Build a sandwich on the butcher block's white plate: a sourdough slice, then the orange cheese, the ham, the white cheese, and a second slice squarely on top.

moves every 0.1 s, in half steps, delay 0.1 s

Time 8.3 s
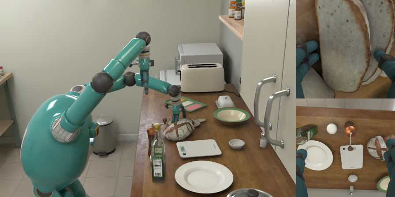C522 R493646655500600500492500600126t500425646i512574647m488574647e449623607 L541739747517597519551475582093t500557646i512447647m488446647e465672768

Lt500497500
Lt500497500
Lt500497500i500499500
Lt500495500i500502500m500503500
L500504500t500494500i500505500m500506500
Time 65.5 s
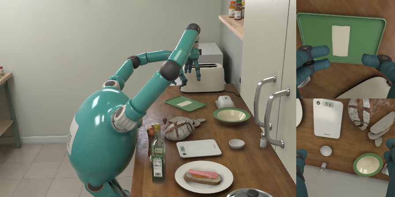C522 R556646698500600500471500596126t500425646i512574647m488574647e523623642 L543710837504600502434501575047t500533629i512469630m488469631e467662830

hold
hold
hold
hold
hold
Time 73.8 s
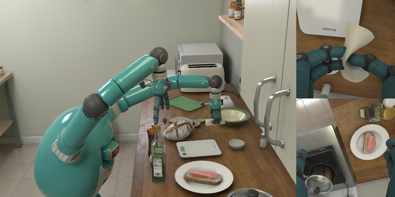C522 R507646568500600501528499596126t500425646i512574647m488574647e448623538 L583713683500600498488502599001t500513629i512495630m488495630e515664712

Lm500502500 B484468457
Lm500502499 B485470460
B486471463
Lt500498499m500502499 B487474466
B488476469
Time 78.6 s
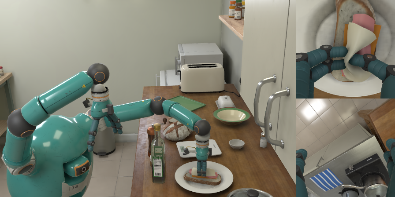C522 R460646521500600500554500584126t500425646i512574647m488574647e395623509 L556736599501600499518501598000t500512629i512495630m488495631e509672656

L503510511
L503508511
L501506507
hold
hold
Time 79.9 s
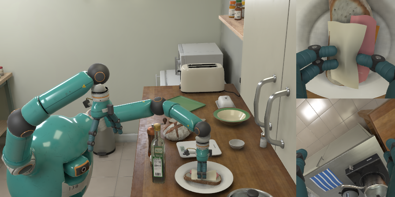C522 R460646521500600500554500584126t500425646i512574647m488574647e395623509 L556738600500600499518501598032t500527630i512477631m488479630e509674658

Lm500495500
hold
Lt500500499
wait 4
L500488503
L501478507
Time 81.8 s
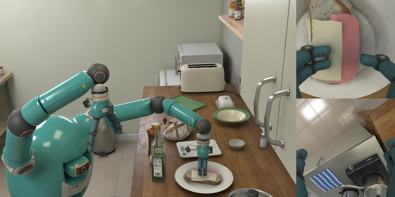C522 R460646521500600500554500584126t500425646i512574647m488574647e395623509 L558738607501600499518501598042t500530629i512471631m488471630e508673663

L503500511
L503500511m500501500
L501500507i500500499
hold
hold
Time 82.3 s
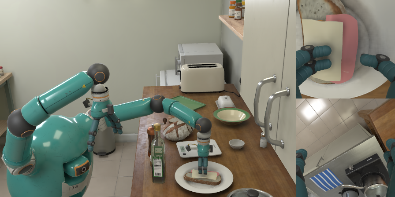C522 R460646521500600500554500584126t500425646i512574647m488574647e395623509 L559738610500600499518501598042t500530629i512471631m488471630e508673665

hold
L498496490499500501500t500502500i500497501m500498501
L497492480t500503500m500497501
L497494472m500497500
L497498469499502501500
L498506476i500499500
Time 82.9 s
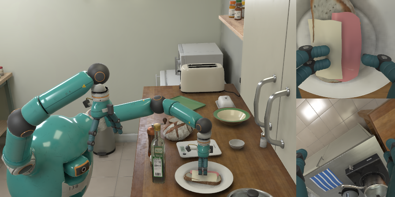C522 R460646521500600500554500584126t500425646i512574647m488574647e395623509 L558737606500600498518502598047t500533629i512469631m488469631e508673662

L498512484499502499500
L500516494
L500516497
L500510500
hold
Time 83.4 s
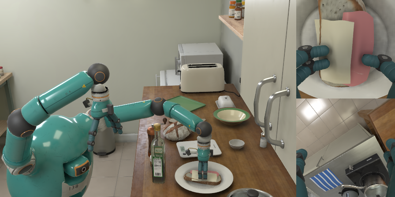C522 R460646521500600500554500584126t500425646i512574647m488574647e395623509 L558740603500600498519502598048t500533629i512468631m488468631e509675660

hold
Lt500497500i500504500m500504500
Lt500493501i500507500m500507500
Lt500498500i500502499m500502499
Lt500496500i500503500m500503500
Lt500495500i500505500m500505500
Lt500495500i500505500m500505500
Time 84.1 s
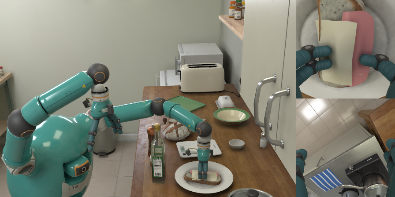C522 R460646521500600500554500584126t500425646i512574647m488574647e395623509 L558740603500600498519502598041t500530629i512472630m488472630e509675660

Li500505500m500505500
Lt500497500i500504500m500504500
hold
Lt500497500m500502500
Lt500500499i500502499m500502499
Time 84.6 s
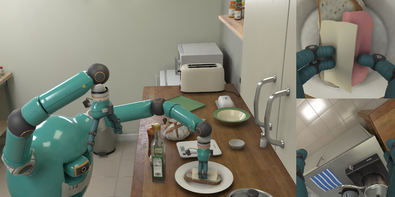C522 R460646521500600500554500584126t500425646i512574647m488574647e395623509 L558740603500600498519502598030t500525630i512477631m488478631e509675660

Lt500498500i500501500m500501500
Lt500500499i500502499m500502499
Lt500497499i500503499m500503499
Lt500499500i500501500m500501500
Lt500499501m500499500
Lt500499501
Lm500499501
L500498500
L500486500
L500470500t500499501
L500448500e497470494
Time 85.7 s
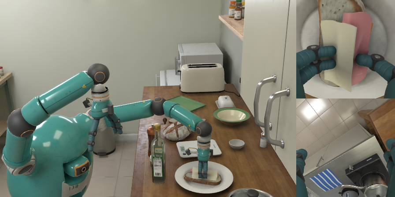C522 R460646521500600500554500584126t500425646i512574647m488574647e395623509 L558739603500600498519502598028t500523630i512479631m488478631e509675660

L500432500t500499500
L500424500t500500499
L500428500m500500499
L500444500
L500464500
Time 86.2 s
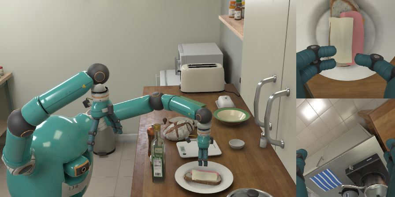C522 R460646521500600500554500584126t500425646i512574647m488574647e395623509 L558722603500600497519503598027t500522629i512479631m488478631e507667659

L500484500
hold
hold
L496494518500502500500t500505500i500495500m500496500
L489488543501504501500t500512502i500487503m500488503
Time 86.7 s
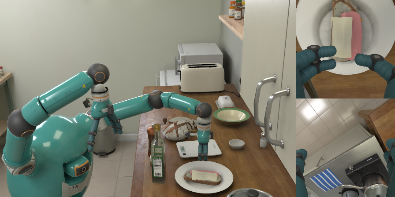C522 R460646521500600500554500584126t500425646i512574647m488574647e395623509 L558717603500600497519502598027t500522629i512479631m488478630e507665658

L484482571503504500500t500515508i500479514m500480514
L478478591503506500500t500523515i500479514m500479514
L475476602503508500500t500518513
L477476606501508501500t500512508i500490504m500490505
L484480608501508501500
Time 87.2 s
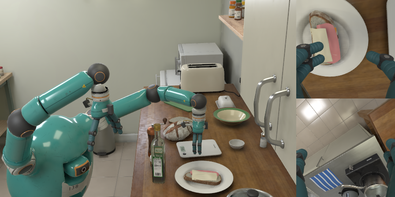C522 R460646521500600500554500584126t500425646i512574647m488574647e395623509 L553712622500600499524501597074t500546643i512455645m488455644e502662676

L490484610503508500500
L492488610504508501500t500501500i500499501
L495490610504508501500
L498494610503510500500
L500496612504508499500t500501500
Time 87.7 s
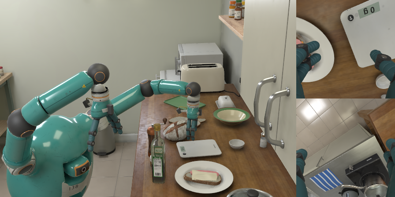C522 R460646521500600500554500584126t500425646i512574647m488574647e395623509 L550708652499600501531499595084t500551646i512449647m488450647e492662696

L502498612504508499500
L502498612503508500500
L502500612503508500500
L501502610504508499500
L498504610504508499500
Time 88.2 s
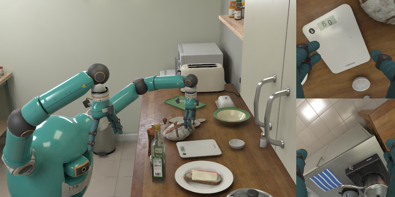C522 R460646521500600500554500584126t500425646i512574647m488574647e395623509 L550707683500600504539497592085t500552646i512450647m488450647e483664708

L497504612503508500500
L494504612503508500500
L491504612504508499500
L487504610504508499500
L483504609504508499500
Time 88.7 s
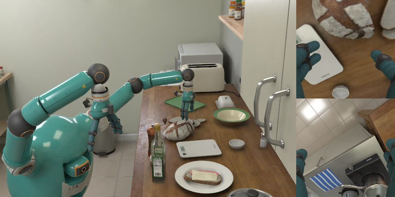C522 R460646521500600500554500584126t500425646i512574647m488574647e395623509 L549708713501600506546494589085t500552646i512450647m488450647e475664714

L475502608504508499500e478506517
L470502608504508499500e478508517
L463502604503508497500
L456500602504508499500
L456498597504508499500
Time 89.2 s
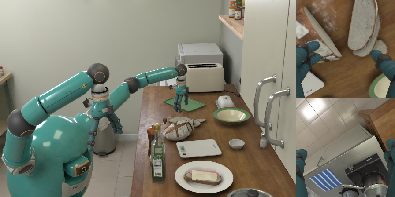C522 R460646521500600500554500584126t500425646i512574647m488574647e395623509 L541709743503600508552492585085t500552646i512450647m488450647e469665719

L458498588503508500500
L467500568503506500500
L478500545503504500500
L490500521
L497500506
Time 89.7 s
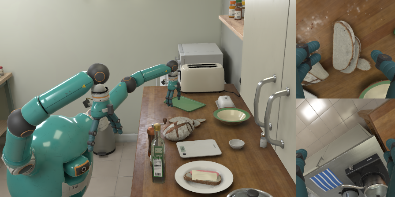C522 R460646521500600500554500584126t500425646i512574647m488574647e395623509 L531708763504599510557490581085t500552646i512450647m488450647e466665720

hold
hold
L508514494500500497500
L517534489501502496500
L527556484501502493500
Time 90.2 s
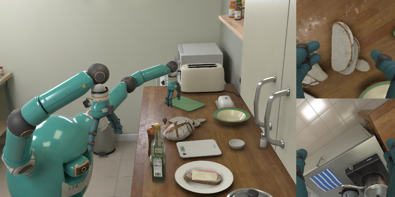C522 R460646521500600500554500584126t500425646i512574647m488574647e395623509 L532711763505599511558489581085t500552646i512450647m488450647e466665721

L535572481500502492500e497518506
L537580480501502490500
L535578478501504490500
L523568486501502493500
L513554493
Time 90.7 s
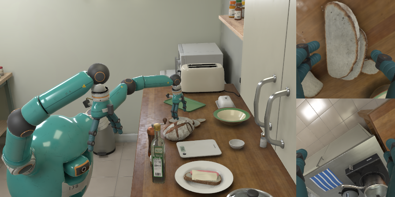C522 R460646521500600500554500584126t500425646i512574647m488574647e395623509 L541730758512599512559483579085t500552646i512450647m488450647e465668722

L506540497
L501530499
L500526500
L500524500
L500514500
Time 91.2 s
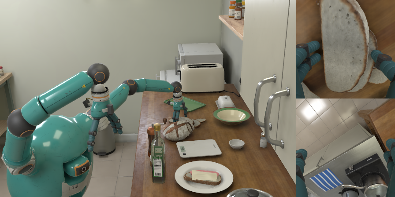C522 R460646521500600500554500584126t500425646i512574647m488574647e395623509 L542740758513598512559483579085t500552646i512450647m488450647e467669721

hold
L501508504
Li500498501
Lt500496500i500504501m500504500
L503506503500500500500t500495500m500505500
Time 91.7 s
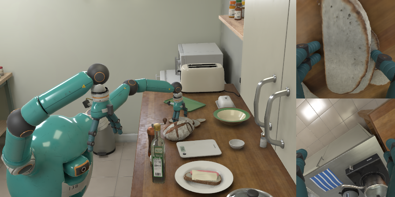C522 R460646521500600500554500584126t500425646i512574647m488574647e395623509 L542740757512599511559484579084t500552646i512451646m488450647e468669720

L503504503t500495500m500505500
L503504503499500501500
L501504504497500500500t500499500i500503500
Lt500496500i500506500m500504500
Lt500493500i500509500m500506500
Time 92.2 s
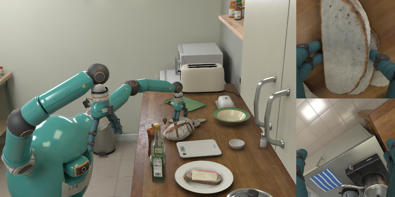C522 R460646521500600500554500584126t500425646i512574647m488574647e395623509 L542741758511599509559487580077t500547646i512452646m488455647e471669719

Lt500492500i500509500m500507500
Lt500491499i500508500m500507499
Lt500493499i500506499m500506497
L500502500t500497500i500503499m500503498
L500502500t500498500m500502498
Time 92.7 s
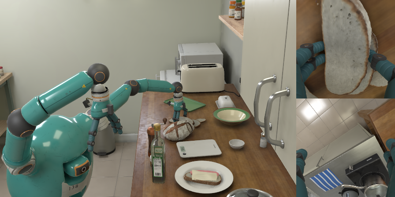C522 R460646521500600500554500584126t500425646i512574647m488574647e395623509 L542741758511599509559486580064t500542645i512460646m488461645e470669719

L501502501i500501499
hold
L503502503m500502499
hold
L503502503
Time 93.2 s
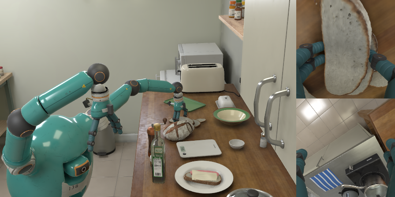C522 R460646521500600500554500584126t500425646i512574647m488574647e395623509 L543741758511599509559486580065t500542645i512460645m488460644e471669719

Li500502499
L503502503
L501492504
L500472503t500498500
L500446500
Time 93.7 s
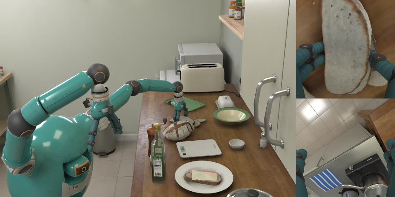C522 R460646521500600500554500584126t500425646i512574647m488574647e395623509 L543740759512599509559486579064t500542645i512460644m488460644e472669718

L499422499
L497408500499500499500
L499406501m500502499
L500422500
L501444499
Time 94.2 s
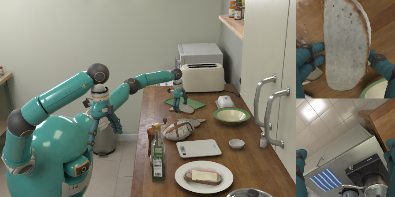C522 R460646521500600500554500584126t500425646i512574647m488574647e395623509 L543718759512599508559486580064t500542645i512460644m488461643e470667719

L501468499
L500488500
hold
hold
hold
L510500482
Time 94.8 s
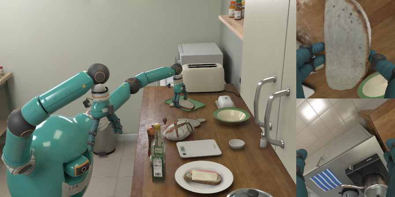C522 R460646521500600500554500584126t500425646i512574647m488574647e395623509 L543712759512599508559486580064t500542645i512460644m488461643e472666718

L519500457497498500500
L531500432496494501500
L537500413497492503500
L539502401497492503500
L536502395496492501500
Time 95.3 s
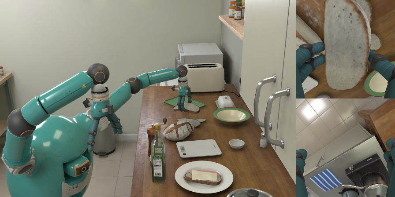C522 R460646521500600500554500584126t500425646i512574647m488574647e395623509 L550712743511599507555488582064t500542645i512460644m488461643e473665716

L533500392494492503500
L530500392494492503500
L527500392496492501500
L525500392496492501500
L523500391494494503500
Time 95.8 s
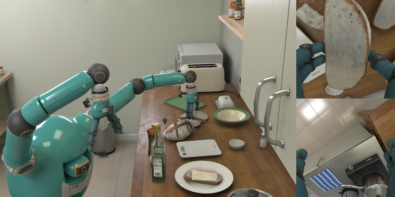C522 R460646521500600500554500584126t500425646i512574647m488574647e395623509 L558713713509600505549492587064t500542645i512460644m488461643e479665712

L520500391494492503500
L516500390496492501500
L515500388496492501500
L513500390494492503500
L510500390494492503500
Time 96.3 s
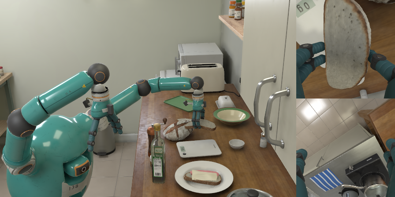C522 R460646521500600500554500584126t500425646i512574647m488574647e395623509 L563713684507600501542496591064t500542645i512460644m488461643e487664703

L508500390496492501500
L505500390496492501500e526494456
L502500390496492501500e528492452
L499500390496492501500
L495500388494494500500
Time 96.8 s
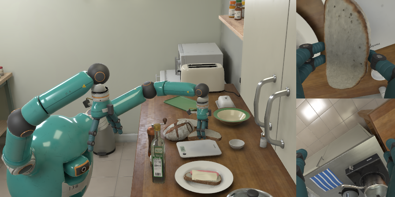C522 R460646521500600500554500584126t500425646i512574647m488574647e395623509 L565713653505600498535500594064t500542645i512460644m488461643e496664691

L491502390494494500500
L486500391496492501500
L482500390494492503500
L478500391494492503500
L475504394496492501500e516492443
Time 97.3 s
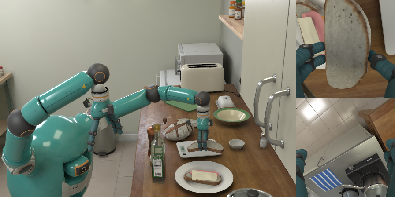C522 R460646521500600500554500584126t500425646i512574647m488574647e395623509 L561713623504600494528504596064t500542645i512460644m488461643e503664677

L475520403496492501500
L478540417496494504500
L488566449499496507500
L498574482501498507500
L501564499500500506500
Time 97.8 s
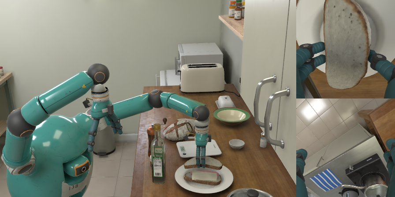C522 R460646521500600500554500584126t500425646i512574647m488574647e395623509 L556724602501600493523507597064t500542645i512460644m488461643e507666663

L500546500500500503500
L499532501
L500526500
L500516500
L500506500
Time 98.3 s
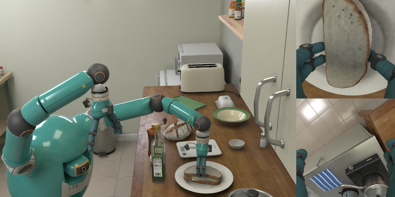C522 R460646521500600500554500584126t500425646i512574647m488574647e395623509 L556735603499600493522507597064t500542645i512461644m488461643e508671662

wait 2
L500500503t500499500i500501500m500501500
Lt500504500i500495501m500495502
Lt500510500i500489502m500489503
L501500501t500512500i500487502m500487503
L501500504
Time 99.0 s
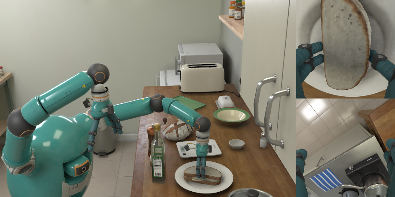C522 R460646521500600500554500584126t500425646i512574647m488574647e395623509 L556735603499600493522507597072t500545645i512456645m488456645e508672663

Li500495501
hold
hold
hold
L500480500
L499458501
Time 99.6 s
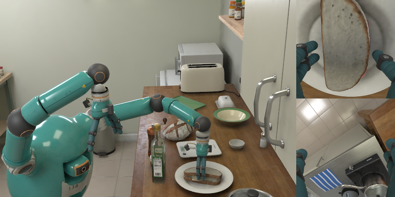C522 R460646521500600500554500584126t500425646i512574647m488574647e395623509 L556735603499600493522507597090t500554645i512447647m488447646e508672663

L496434501501500499500
L490420502501500496500
L482412502504500487500
L476418504505500480500
L479438504504500482500
